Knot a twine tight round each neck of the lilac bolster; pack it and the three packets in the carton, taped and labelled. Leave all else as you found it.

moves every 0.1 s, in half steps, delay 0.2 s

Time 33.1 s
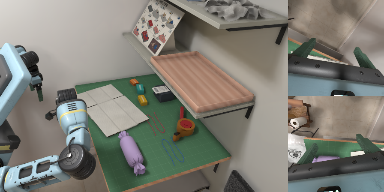C535 R434707456499600500434499575110e461665384 L370703523500600499434501575110e299664551

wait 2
L505500502501500497500
L512502504502502495500
L522504507503504490500
L531502508503506486500
L538502511506506483500
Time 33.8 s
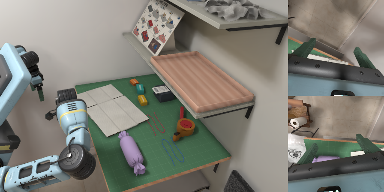C535 R434707456499600500434499575110e461665384 L372703524503600501434501576110e299665551

L548500514508508480500
L556500518510512475500e506502500
L563496519513514472500e504502500
L570492521514516469500e507504502
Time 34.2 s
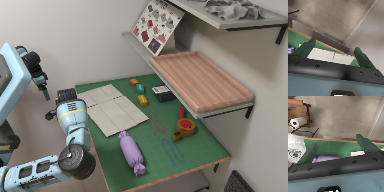C535 R434707456500600500434499575110e461665384 L381703527517598505440506579110e301666551

L577486523517518466500
L581480523520520463500
L583474523524524461500
L585466522528526460500
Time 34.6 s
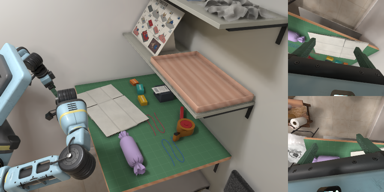C535 R434707456500600500434499575110e461665384 L397701532541590513452509587110e303667552

L585458517533528458500e510508503
L585450511537532456500e510508503
L583442506541534455500e510510503
L577436499545536455500e514516503
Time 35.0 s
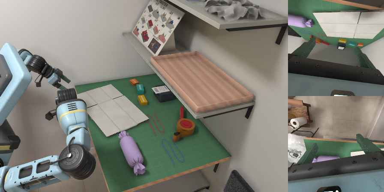C535 R434707456500600500434499575110e461665384 L415693536569570520473500596110e306669552

L570432487550538456500e512516504
L562430477552540457500
L551432466557540458500
L541436455561540456500
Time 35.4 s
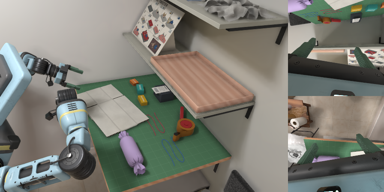C535 R434707456500600500434499575110e461665384 L432679535592537516496470595110e309672553

L531444446563538457500
L520452439566538460500
L510464434567536462500e513516501
L501476434567534462500
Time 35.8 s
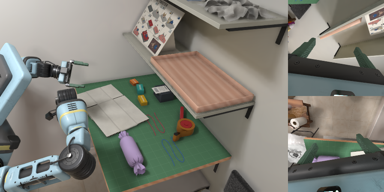C535 R434707456500600500434499575110e461665384 L440666524600504496505429571110e313676554

L493492430568534464500
L487504430568534466500
L483516430569534468500
L476528434572532469500
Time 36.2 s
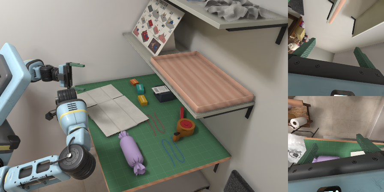C535 R434707456499600500434499575110e461665384 L440662509593487467495403525110e316681554

L470534443572532469500e507516502
L466540455571534472500e507516502
L467548468570532476500e503508501
L466554478570530481500e501504502
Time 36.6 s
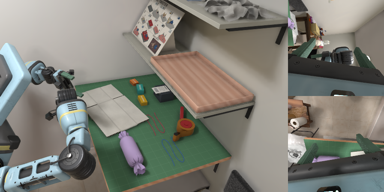C535 R434707455499600500434499575110e461665384 L434668496579493439473407475110e318684554

L469566490568528483500e501506502
L472570504565526486500e501504502
Re502502499 L474572516562524490500e502506499
L477570525559522493500e502506499
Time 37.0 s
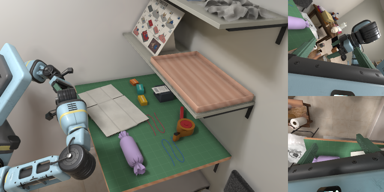C535 R434707455499600500434499575110e461665384 L427681492564519426451435441110e319686554

L479568531554518497500e502504499
Re499496498 L480564537551516500500e503504501
L482556543548516502500e502500499
L484550544544514503500e502502499
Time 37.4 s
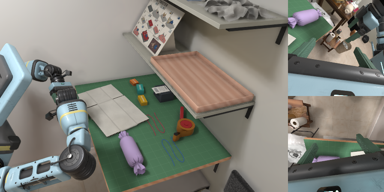C535 R434708455499600500434499575110e461666384 L422697498554548431439467429110e319687554

L484546544538510505500e500502500
L486536543534510505500
L487532539529508504500e500502500
L489526534525506504500e500504500
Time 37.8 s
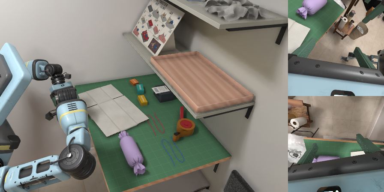C535 R434707456499600500434499575110e461665384 L418707508547569445432488428110e319688554

L491520529518504504500e500502500
L493514522514504503500e500500500
L495512515510502503500e500502500
L499502509507500502500e500498500
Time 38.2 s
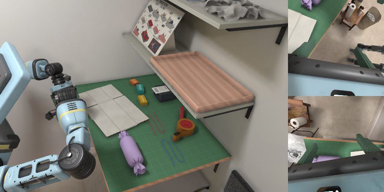C535 R434707456499600500434499575110e461664384 L416713515542579455429498430110e319688554

L499500503503500501500e500498500
Le500502500
hold
hold
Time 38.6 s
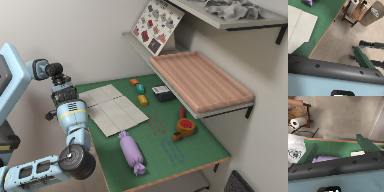C535 R434707455499600500434499575110e461665384 L416713517541581458428500430110e319688554

hold
R500500500500502500460
R504500500499510503460
R511502502498520507460
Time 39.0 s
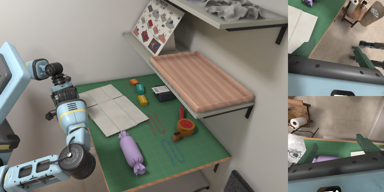C535 R434707456499600500434499575108e461664384 L416713517541581458428500430110e319688554

R524506506497538514460
R531508510495556521460
R536508510494566524469
R540510511495572525500
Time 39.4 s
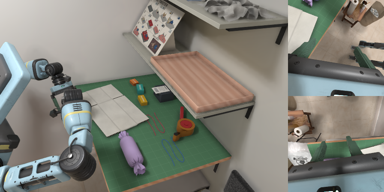C535 R437708457492600499452497588050e461665384 L415713517541581458428500430110e319688554

R540510511496574525500e505516483
R540510511499572526500e503512473
R538508511505572524500
R538506511508572523500
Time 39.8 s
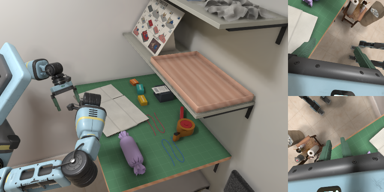C535 R446710459473596505505497600026e463670381 L416714517541581458428500430110e319688554

R540510511511572524500
R540510511515572522500
R538508511516568520500e497520441
R533506509513562519500e495512451
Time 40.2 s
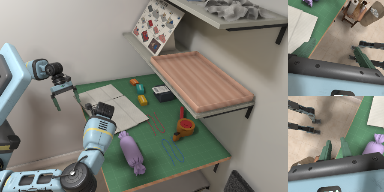C535 R455712462464589528558497582026e464674372 L416713517541581458428500430110e320689554

R524506508509546514500
R517504505507530508500
R507500502503514503500
R502500499
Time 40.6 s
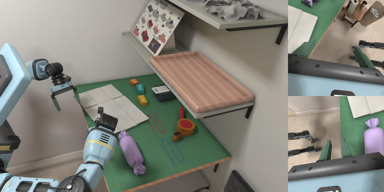C535 R461713464470582549585500552026e463678362 L416713517541581458428500430110e320689554

hold
hold
B502499499
B508495496
B518490491
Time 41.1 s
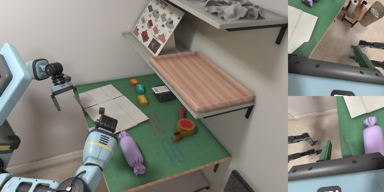C535 R462713464471581551587500549026e463678360 L416713517541581458428500430110e320689554

B527485487
B536480483
B543476479
B548472476
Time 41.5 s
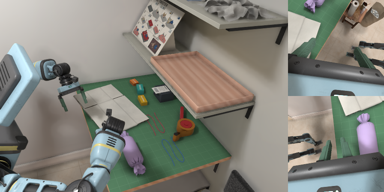C535 R473713462473581552589500546026e469678359 L428713516540581457426500432110e331689556

B552470474
B556468472
B557467471
B557466471
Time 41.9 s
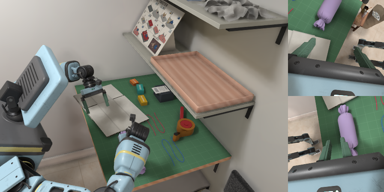C535 R501713455477581554592500539026e488678353 L460713513536581454421500438110e364689560

R500500500 B556467472
B553470474
B548472476
B542475478
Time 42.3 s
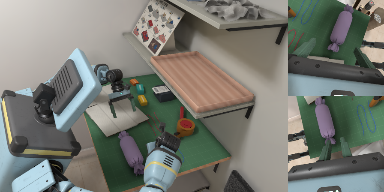C535 R533713445482581556595500531026e511678345 L497713506532581451416500445110e405689561

B536480482
B528485486
B519489490
B510494495
